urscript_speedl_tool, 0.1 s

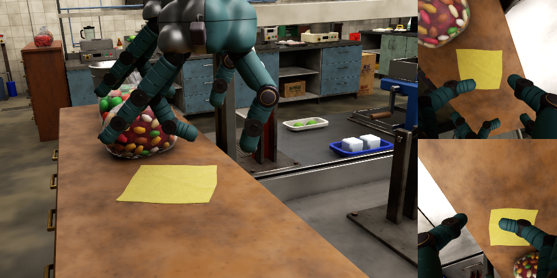R -4 206 619, -1 100 -1, -99 -1 10, 68, tips 0 -60 232, 37 163 208, 0 36 213, -37 163 208. L -53 170 795, -2 100 0, 99 2 -10, 69, tips 0 61 232, 37 -165 206, 0 -36 214, -37 -165 206. Camera 1374, -1 32 95, 100 4 0

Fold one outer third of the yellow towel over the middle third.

speedl(in_tool([-0.093, 0.027, 0.076, 0.01, 0.00, -0.40]), a=5) # right
rq_move(193) # right
set_thumb([0.000, 0.036, -0.050]) # right
set_index([0.000, 0.000, 0.000]) # right
set_middle([0.000, -0.028, 0.003]) # right
set_ring([0.000, 0.000, 0.000]) # right
speedl(in_tool([0.036, 0.117, 0.106, 0.01, -0.04, -0.41]), a=5) # left
rq_move(192) # left
set_thumb([0.000, -0.036, -0.040]) # left
set_index([0.000, 0.000, 0.000]) # left
set_middle([0.000, 0.028, 0.001]) # left
set_ring([0.000, 0.000, 0.000]) # left
